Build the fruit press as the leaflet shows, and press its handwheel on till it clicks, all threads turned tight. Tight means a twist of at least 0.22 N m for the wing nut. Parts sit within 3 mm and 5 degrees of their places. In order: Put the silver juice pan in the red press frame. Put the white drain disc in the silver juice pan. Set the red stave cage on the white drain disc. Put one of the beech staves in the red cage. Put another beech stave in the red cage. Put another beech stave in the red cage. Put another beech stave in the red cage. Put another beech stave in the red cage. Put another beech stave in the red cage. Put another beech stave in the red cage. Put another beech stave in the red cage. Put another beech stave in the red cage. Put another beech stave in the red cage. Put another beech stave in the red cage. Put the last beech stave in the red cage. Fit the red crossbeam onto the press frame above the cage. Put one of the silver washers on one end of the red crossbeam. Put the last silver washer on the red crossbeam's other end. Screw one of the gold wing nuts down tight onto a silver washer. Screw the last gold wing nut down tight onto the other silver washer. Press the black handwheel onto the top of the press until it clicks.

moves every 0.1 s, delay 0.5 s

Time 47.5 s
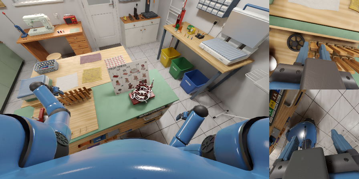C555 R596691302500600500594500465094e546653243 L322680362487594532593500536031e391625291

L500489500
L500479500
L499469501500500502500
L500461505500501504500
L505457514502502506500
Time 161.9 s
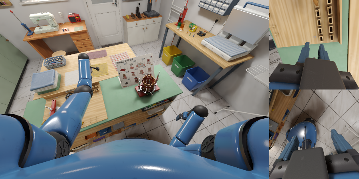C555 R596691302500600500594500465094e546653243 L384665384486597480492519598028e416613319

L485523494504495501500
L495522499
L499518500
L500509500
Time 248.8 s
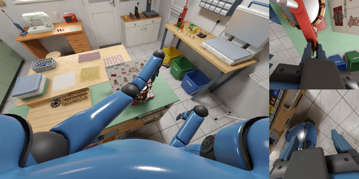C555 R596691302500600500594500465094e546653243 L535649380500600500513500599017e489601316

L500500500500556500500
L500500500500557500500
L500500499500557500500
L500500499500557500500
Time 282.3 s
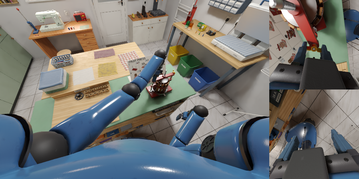C555 R596691302500600500594500465094e546653243 L537648380500600500460500409041e490599316

L500500500500534499500
L500500500500512499500
hold
L500499500500496500500
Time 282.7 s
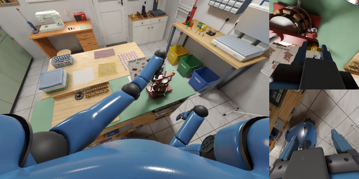C555 R596691302500600500594500465094e545653243 L537648380501600500404500473041e490599316

L500498500500476501500
L500498500500455501500
L500498500500445500500
L500499500500443500500
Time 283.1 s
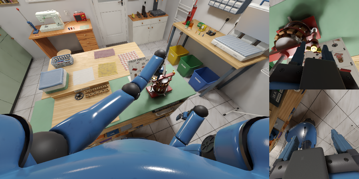C555 R596691302500600500594500465094e546653243 L537649380501600499401501515053e490599316

L500500500500444500500
L500500500500444500500
L500500499500443500500
L500499499500443500500
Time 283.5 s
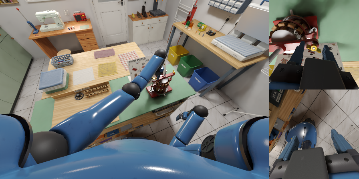C555 R596691302500600500594500465094e546653243 L537648380500600500405500469053e490599316

L500499499500444500500
L500500500499444500500
L499500500499444500500
L499500500500443500500
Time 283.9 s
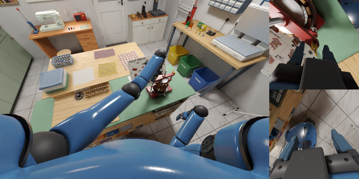C555 R596691302500600500594500465094e546653243 L537648380501600500461500408053e490599316

L500500500500443500500
L500500500500444500500
L500499500500444500500
L500499499500444500500
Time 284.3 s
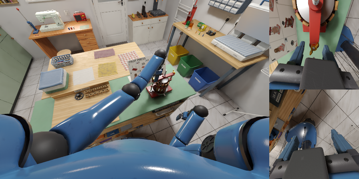C555 R596691302500600500594500465094e546653243 L537648380500600500544500410053e490599316

L500499499500444500500
L500500500500443500500
L500500500500443500500
L500500500500444500500
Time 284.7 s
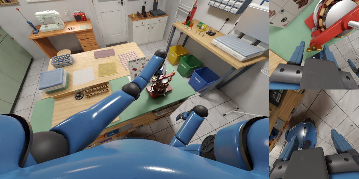C555 R596691302500600500594500465094e546653243 L537648380500600500597500474053e490599316

L500500500500444499500
L500499500500447499500
L500499500500467500500
L500500500500488500500
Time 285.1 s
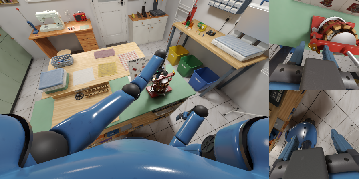C555 R596691302500600500594500465094e546653243 L537648380500600500583500556053e490599316

hold
hold
L500499499500501500460
L499499499500501500460
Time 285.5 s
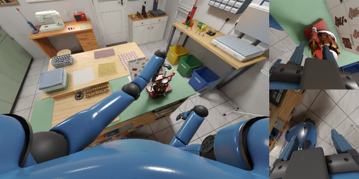C555 R596691302500600500594500465094e546653243 L537648380500600500519500598053e490599316

L500500500500500500460
hold
L500500500500500500460
L500499500500500500472
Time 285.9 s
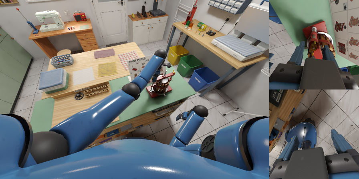C555 R596691302500600500594500465094e546653243 L537648380500600500515500599053e490599316

hold
hold
L500499500500504500500
L500500500500524500500
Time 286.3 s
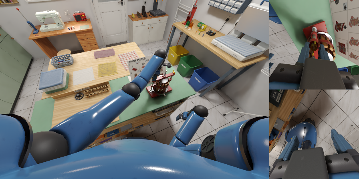C555 R596691302500600500594500465094e546653243 L537648380500600500515500599017e490599316

L500500500500545500500
L500500500500555500500
L500500500500557500500
L500500500500557500500
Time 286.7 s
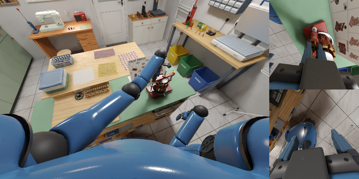C555 R596691302500600500594500465094e546653243 L537648380500600500517500599017e490599316

L500500500500556500500
L500500500500556500500
L500500500500557500500
L500500500500557500500
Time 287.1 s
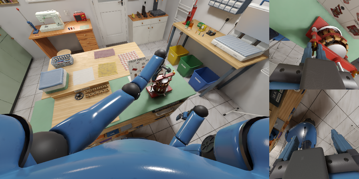C555 R596691302500600500594500465094e546653243 L537648380500600500580500560017e490599316

L499500500500556500500
L499500500500557500500
L499500500500557500500
L500500500500556500500
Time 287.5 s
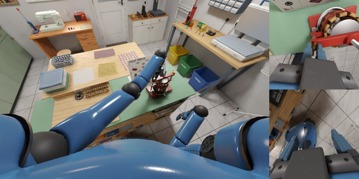C555 R596691302500600500594500465094e546653243 L537648380500600500598500479017e491599316

L500500500500556500500
L500500500500557499500
L499500500500557499500
L499500500500557500500
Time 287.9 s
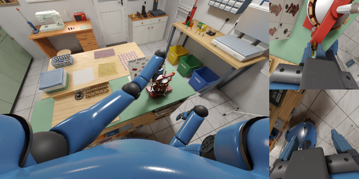C555 R596691302500600500594500465094e545653243 L537648380500600500548500412017e490599316

L499500500500557500500
L499500500500556500500
L499500500500556500500
L500500500500557500500
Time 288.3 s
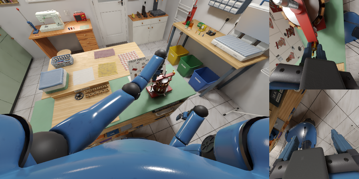C555 R596691302500600500594500465094e546653243 L537648380500600500466500406017e490599316

L500500500500553500536
L500500500500533500500
hold
hold
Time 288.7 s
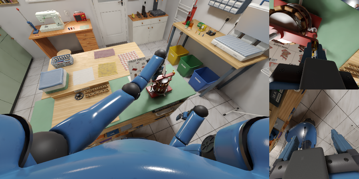C555 R596691302500600500594500465094e546653243 L537648380500600500407500465017e490599316

hold
hold
hold
hold
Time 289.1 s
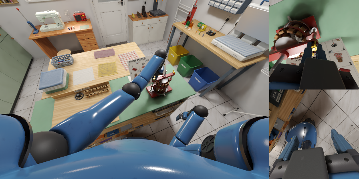C555 R596691302500600500594500465094e546653243 L537648380500600500401500514017e491599316

L500499500500497499500
L500499500500477500500
L499500500500455500500
L500500500500445500500
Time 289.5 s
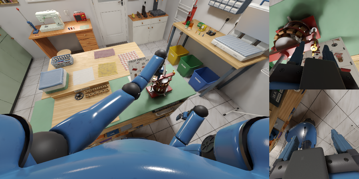C555 R596691302500600500594500465094e546653243 L537648380500600500401500514053e491599316

L500500499500443500500
L500499499500444500500
L500500499500444500500
L500500500500443500500
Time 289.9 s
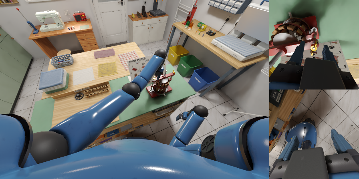C555 R596691302500600500594500465094e546653243 L537648380500600500402500480053e490599316

L500500500500443500500
L500499500500444500500
L500499500500444500500
L500500500500443500500
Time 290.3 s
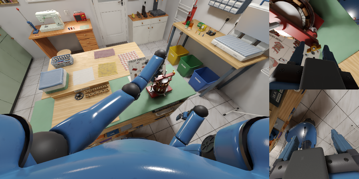C555 R596691302500600500594500465094e546653243 L537648380500600500451500413053e490599316

L499500500499443500500
L499500499499444500500
L500499500500444500500
L500500500500444500500
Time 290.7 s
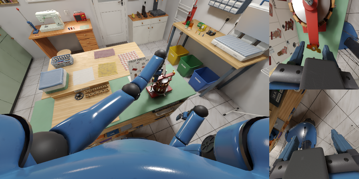C555 R596691302500600500594500465094e546653243 L537648380500600500534500406053e490599316

L500499500500443500500
L500500500500443500500
L500500500500443500500
L500500499500444500500
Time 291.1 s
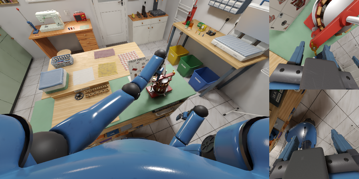C555 R596691302500600500594500465094e546653243 L537648380500600500593500464053e490599316

L500499499500444500500
L500499500500443500500
L500499500500447500500
L500500500500467500500
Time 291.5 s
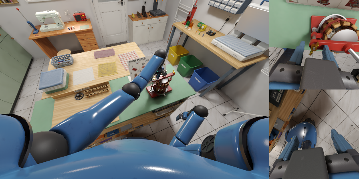C555 R596691302500600500594500465094e546653243 L537648380500600500588500547053e490599316

hold
hold
hold
L500499500500500500460
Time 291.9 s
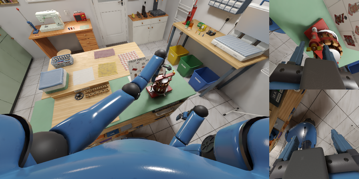C555 R596691302500600500594500465094e546653243 L537648380500600500524500597053e490599316

L500499500500500500460
L500500500500500500460
hold
hold
L500499500500500500460
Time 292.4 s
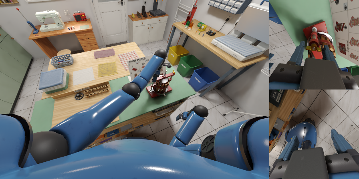C555 R596691302500600500594500465094e546653243 L537648380500600500514500599053e490599316

L500499500500500500490
L500499500500500500490
L500499500500513500490
L500499500500536500500
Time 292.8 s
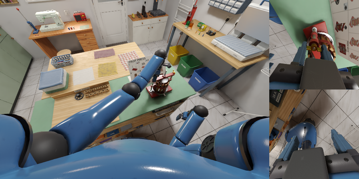C555 R596691302500600500594500465094e546653243 L537648380500600500514500599041e491599316

L500500500500551500500
L500500500500556500500
L500500500500557500500
L500500500500556500500
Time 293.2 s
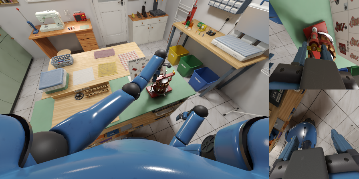C555 R596691302500600500594500465094e546653243 L537648380500600500522500598041e490599316

L500500500500556500500
L500500500500557499500
L500500500500557499500
L500500500500556500500
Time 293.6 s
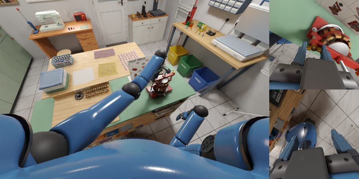C555 R596691302500600500594500465094e546653243 L537648380500600500586500551041e491599316

L500500500500556500500
L500500500500557500500
L500500500500557500500
L500500500500557500500
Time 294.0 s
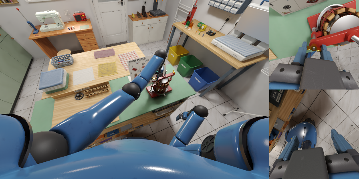C555 R596691302500600500594500465094e546653243 L537648380500600500595500469041e490599316

L500500500500557500500
L500500500500557500500
L500500500500556500500
L500500500500556500500
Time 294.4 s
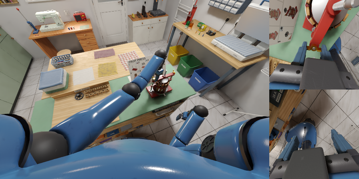C555 R596691302500600500594500465094e546653243 L537648380500600500539500408041e491599316

L500500500500557500500
L500500500500557500500
L500500500500557500500
L500500500500557500500
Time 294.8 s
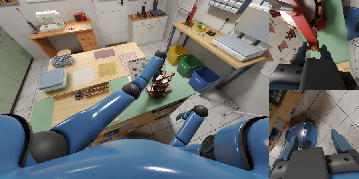C555 R596691302500600500594500465094e546653243 L537648380500600500456500410041e490599316

L500500500500544500512
L500499500500521500500
hold
hold
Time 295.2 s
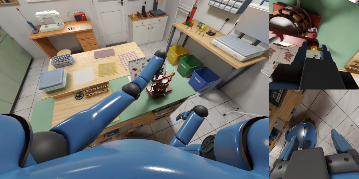C555 R596691302500600500594500465094e546653243 L537648380500600500403500475041e490599316

hold
hold
L499500500500487500500
L499500500500465500500
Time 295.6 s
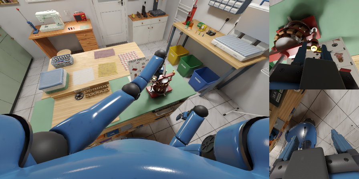C555 R596691302500600500594500465094e546653243 L537648380500600500401500515052e490599316

L500500500500449500500
L500500499500444500500
L500500499500444500500
L500500500500443500500
L500500500500443500500
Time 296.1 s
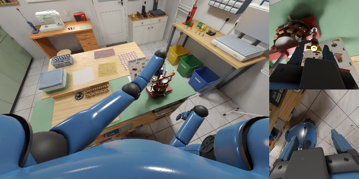C555 R596691302500600500594500465094e546653243 L537648380500600500400500499053e490599316

L500499500500444500500
L500499499499444500500
L500500499499443500500
L500500500500443500500
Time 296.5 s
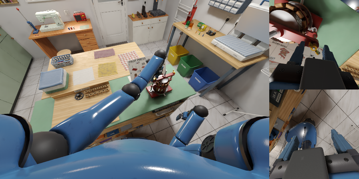C555 R596691302500600500594500465094e546653243 L537649380500600500434500425053e490600316

L500499500500444500500
L500499500500444500500
L500500500500443500500
L500500500500443500500
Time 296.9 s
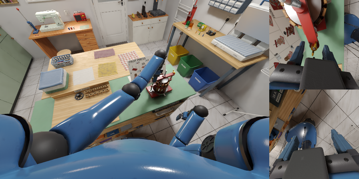C555 R596691302500600500594500465094e546653243 L537648380500600500502500400053e490599316

L499500500500443500500
L499499500500444500500
L500500499500444500500
L500500499500444500500
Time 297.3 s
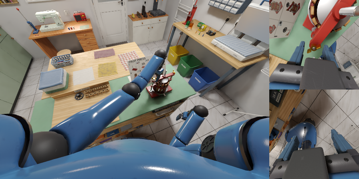C555 R596691302500600500594500465094e546653243 L537648380500600500583500445053e490599316

L500500500500443500500
L500499500500443500500
L500499500500443500500
L500500500500456500500
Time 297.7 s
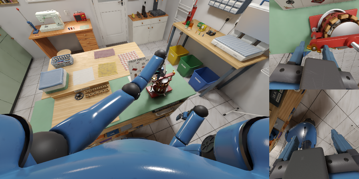C555 R596691302500600500594500465094e546653243 L537648380500600500596500527053e490599316

L500500500500479500500
hold
hold
L500499500500500500460
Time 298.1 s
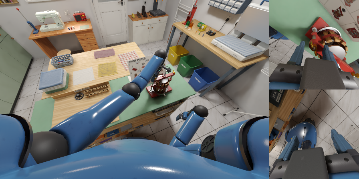C555 R596691302500600500594500465094e546653243 L537648380500600500542500591053e490599316

L500499500500500500460
L500500500500501500460
hold
hold
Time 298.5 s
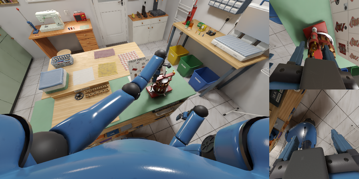C555 R596691302500600500594500465094e546653243 L537648380500600500514500599053e490599316

L500499499500500500462
hold
hold
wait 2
L500499500500504500500
